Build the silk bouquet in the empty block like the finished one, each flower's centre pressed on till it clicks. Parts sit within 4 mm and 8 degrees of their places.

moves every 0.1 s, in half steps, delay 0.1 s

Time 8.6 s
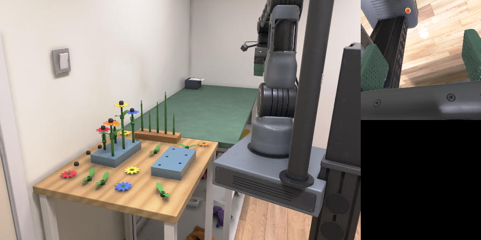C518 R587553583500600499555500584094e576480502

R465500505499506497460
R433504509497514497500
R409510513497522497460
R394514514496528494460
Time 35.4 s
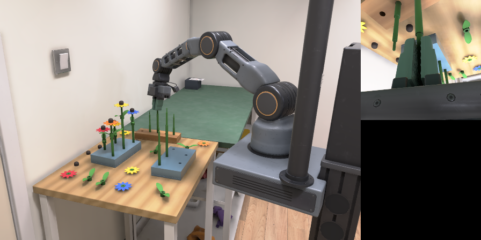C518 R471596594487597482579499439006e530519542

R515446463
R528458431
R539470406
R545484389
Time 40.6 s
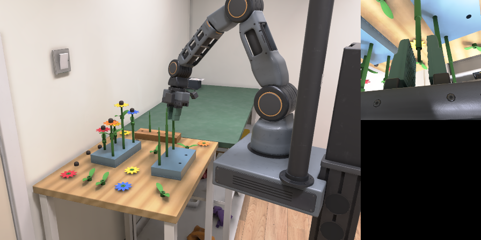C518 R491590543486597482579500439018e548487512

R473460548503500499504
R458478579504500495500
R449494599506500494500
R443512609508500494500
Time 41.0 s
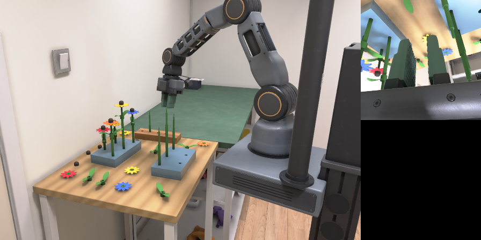C518 R484582556488598484579499439018e547489514

R443524609508500494500
R446534608508500494500
R446542608508500494500
R448546601508500494500
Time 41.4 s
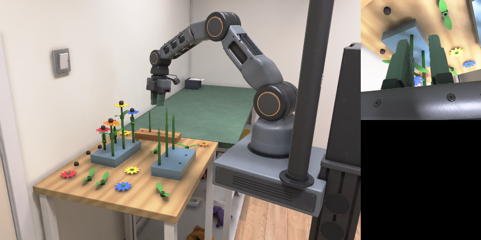C518 R472588579493599490579499439022e534503529

R454546590508500496500
R467534565505500498500
R477522541
R487510519
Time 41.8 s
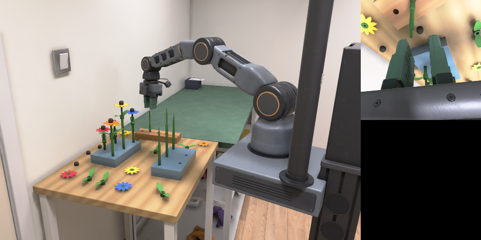C518 R463596596497600493579499439022e524524540

R496504505502500501500
hold
hold
hold
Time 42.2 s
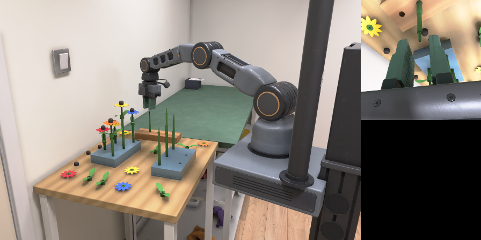C518 R463597598496600494579499438022e523528542

hold
R500520500
R500540500
R500558500
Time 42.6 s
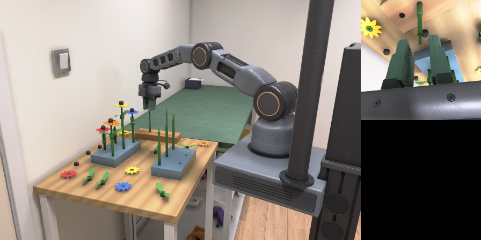C518 R463600598496600494579499439022e523529542

R500562500
R500552500
R500534500
R500514500
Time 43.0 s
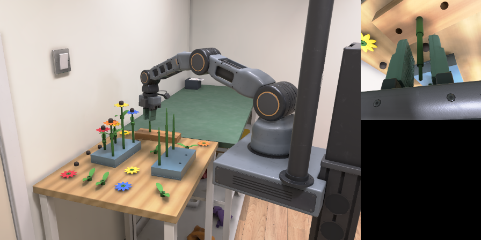C518 R462611598496600494579499439022e521534543

hold
hold
R500500500500500500478
hold
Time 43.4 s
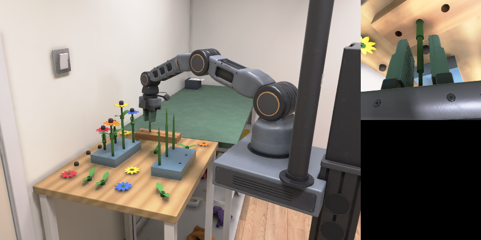C518 R463612598496600494579499439022e521535544

hold
hold
hold
hold
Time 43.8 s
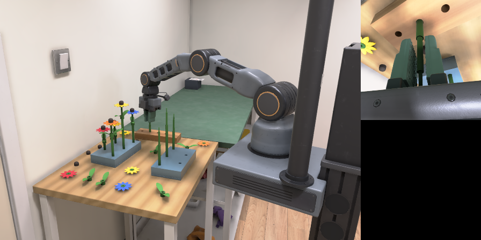C518 R463612598496600494579499439009e521535544

hold
hold
hold
hold
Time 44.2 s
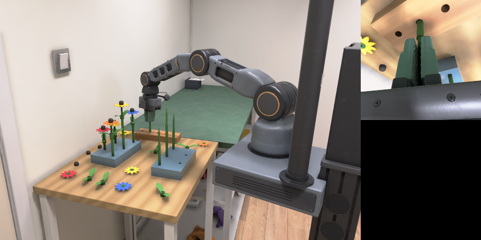C518 R463612598496600494579499439006e521535544

R500484500
R500466500
R503450499
R507442492
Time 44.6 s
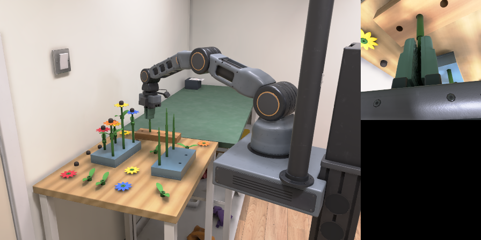C518 R463608597496600494579499439006e522533543

R524446472
R545458450
R564462431
R576462420
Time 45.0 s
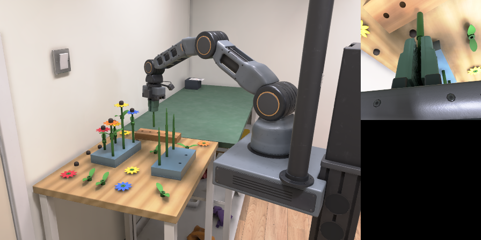C518 R469597590496600494579500438006e526519538

R584466415
R583472412
R582476410
R577482406
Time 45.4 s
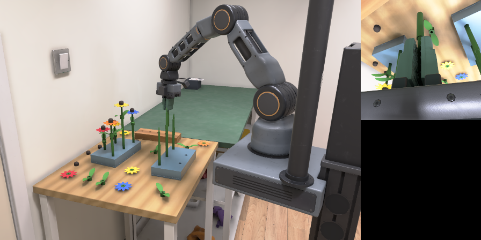C518 R487590572496600495579500439006e539497525

R569492397
R560502394
R545514389
R530522383
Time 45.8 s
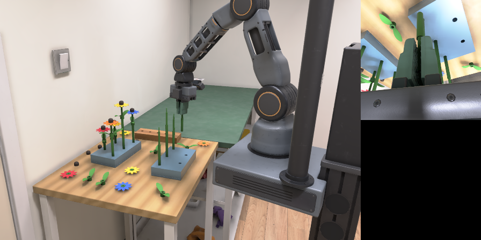C518 R501589550496600495579500439006e552486511

R513530384
R497536385
R485540391
R477538407
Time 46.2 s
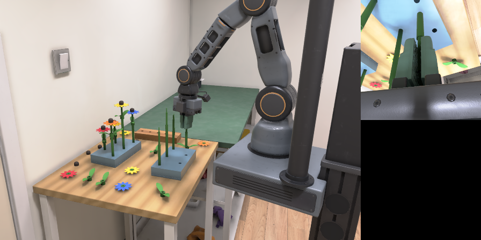C518 R503596525497600495579500439006e556483501

R479530433
R484518461
R489508482
R494504494
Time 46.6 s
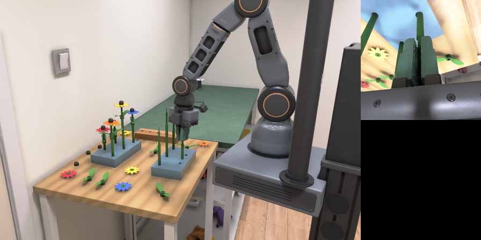C518 R500601512496600494579499439006e551484499

hold
R498500499
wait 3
R496502499499500502500
R494506500
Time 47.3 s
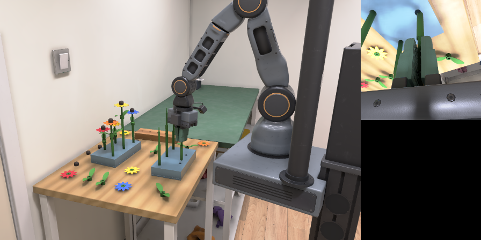C518 R499602511496600494579499439006e550484499

R494510500
R494510500
R496510499
R500510500
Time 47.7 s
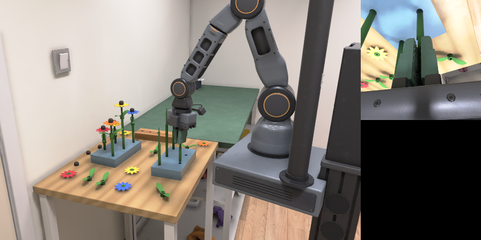C518 R498603511496600494579500439006e548485499

R502512501
R500512500
R500512500
R500510500
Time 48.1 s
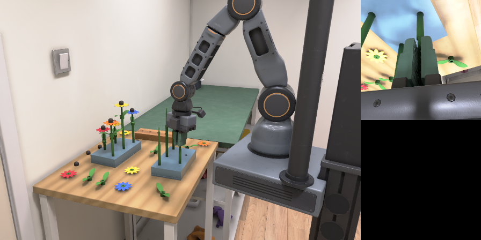C518 R498606511496600494579500439006e546486500

R500512500
R500512500
R500512500
R500510500
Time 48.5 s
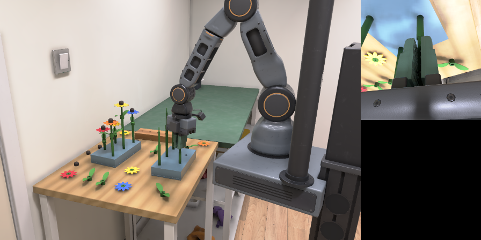C518 R498608511496600494579500439006e543487501

R500510500
R500510500
R500512500
R500510500
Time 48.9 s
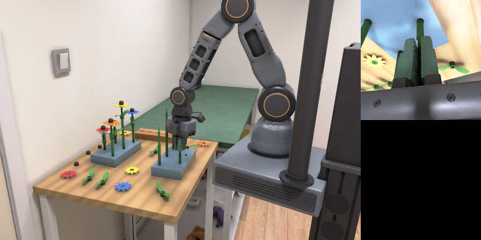C518 R498611511496600494579500439006e541488501

hold
hold
hold
R500500500500500500512
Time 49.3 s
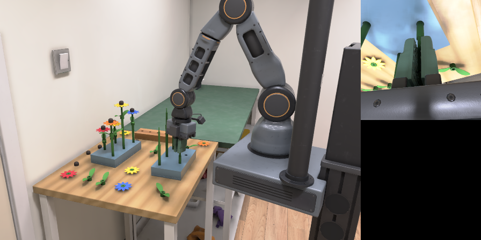C518 R498612511496600494579500439006e540488501

hold
hold
hold
hold
hold
